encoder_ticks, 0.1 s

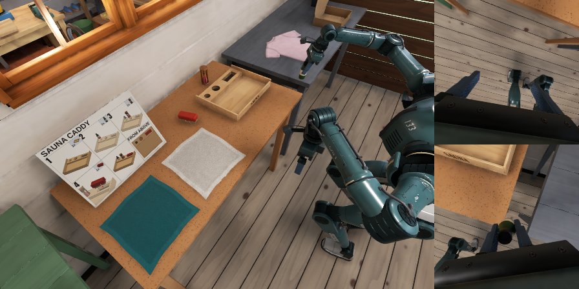R joints 103 50 -91 80 96 -83 5, 579 -293 133, 28 14 -95, 44 -90 0, 33. L joints 140 62 -119 111 116 -98 44, 384 301 182, 0 0 -100, 0 -100 0, 110. Torso joints 248. Base. Camera 369 845 883, 36 -50 -79, -85 -53 -5
3223,2619,1014,2961,3135,1108,2101,33,3642,2757,693,3306,3367,934,2552,110,248,0,0,2048

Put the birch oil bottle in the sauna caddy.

3223,2615,1013,2955,3136,1104,2094,24,3641,2757,692,3305,3366,934,2550,110,248,34,14,2064
